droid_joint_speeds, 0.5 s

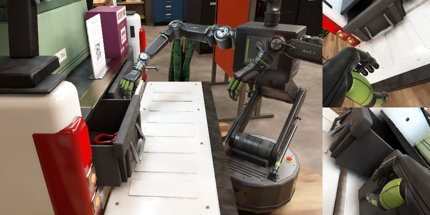R joints 49 95 -74 92 152 -14 -73, 464 -531 127, 38 -1 -93, 89 27 36, 23, tips 15 27 125, 21 67 125, 4 65 125, -13 67 121, -28 70 109. L joints 96 42 -81 121 79 -68 37, 422 51 264, 0 0 -100, -71 70 0, 53, tips 15 -13 125, 21 -82 126, 4 -80 126, -13 -79 122, -28 -85 110. Torso joints 174. Camera 1388 431 721, -69 -56 -45, -62 78 -3

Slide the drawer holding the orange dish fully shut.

[0.10, 0.34, -0.26, 0.72, -0.49, 0.42, 0.52, 0.51, 0.000, -0.005, 0.000, 0.000, 0.005, 0.000, 0.000, 0.012, 0.000, 0.000, 0.007, 0.000, 0.006, -0.001, 0.002, -0.01, 0.01, 0.00, 0.01, -0.02, 0.01, 0.00, 0.29, 0.000, 0.000, 0.000, 0.000, 0.000, 0.000, 0.000, -0.003, -0.001, 0.000, -0.009, -0.001, -0.001, -0.003, -0.001, 0.003]
